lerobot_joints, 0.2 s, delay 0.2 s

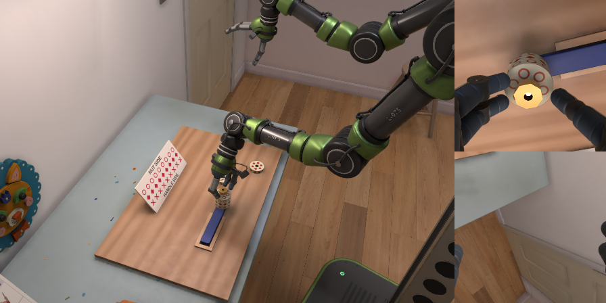R joints -5 38 72 0 -108 0, 768 -155 366, 65 6 -76, 75 8 65, 126, tips 0 -75 146, 12 74 147, -12 74 147. L joints -4 15 66 -40 -83 -83, 550 260 105, 1 0 -100, 5 100 0, 39, tips 0 28 146, 12 -27 147, -12 -27 147. Torso joints 836. Base. Camera 57 984 1083, 41 -61 -68, -81 -58 3
{"right_j1.pos": -5.5, "right_j2.pos": 37.7, "right_j3.pos": 71.7, "right_j4.pos": -0.1, "right_j5.pos": -108.4, "right_j6.pos": -0.2, "right_grip.pos": 100, "right_thumb_x.pos": 0.0, "right_thumb_y.pos": -74.9, "right_thumb_z.pos": 145.6, "right_index_x.pos": 11.5, "right_index_y.pos": 73.6, "right_index_z.pos": 146.7, "right_middle_x.pos": -11.5, "right_middle_y.pos": 73.6, "right_middle_z.pos": 146.7, "left_j1.pos": -3.8, "left_j2.pos": 14.8, "left_j3.pos": 65.5, "left_j4.pos": -40.1, "left_j5.pos": -83.0, "left_j6.pos": -82.6, "left_grip.pos": 31, "left_thumb_x.pos": 0.0, "left_thumb_y.pos": 28.4, "left_thumb_z.pos": 145.6, "left_index_x.pos": 11.5, "left_index_y.pos": -27.2, "left_index_z.pos": 146.9, "left_middle_x.pos": -11.5, "left_middle_y.pos": -27.5, "left_middle_z.pos": 146.8, "t1.pos": 835.9, "forward.pos": 0.0, "left.pos": 0.0, "turn_left.pos": 0.0}

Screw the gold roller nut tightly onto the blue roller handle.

{"right_j1.pos": -5.5, "right_j2.pos": 37.7, "right_j3.pos": 71.8, "right_j4.pos": -0.1, "right_j5.pos": -108.5, "right_j6.pos": -0.2, "right_grip.pos": 100, "right_thumb_x.pos": 0.0, "right_thumb_y.pos": -74.8, "right_thumb_z.pos": 145.6, "right_index_x.pos": 11.5, "right_index_y.pos": 73.6, "right_index_z.pos": 146.8, "right_middle_x.pos": -11.5, "right_middle_y.pos": 73.6, "right_middle_z.pos": 146.8, "left_j1.pos": 0.0, "left_j2.pos": 27.5, "left_j3.pos": 46.2, "left_j4.pos": -21.7, "left_j5.pos": -107.3, "left_j6.pos": -33.3, "left_grip.pos": 31, "left_thumb_x.pos": 0.0, "left_thumb_y.pos": 28.5, "left_thumb_z.pos": 145.5, "left_index_x.pos": 11.5, "left_index_y.pos": -26.5, "left_index_z.pos": 146.8, "left_middle_x.pos": -11.5, "left_middle_y.pos": -27.6, "left_middle_z.pos": 146.8, "t1.pos": 835.9, "forward.pos": 0.1, "left.pos": 0.0, "turn_left.pos": 0.0}
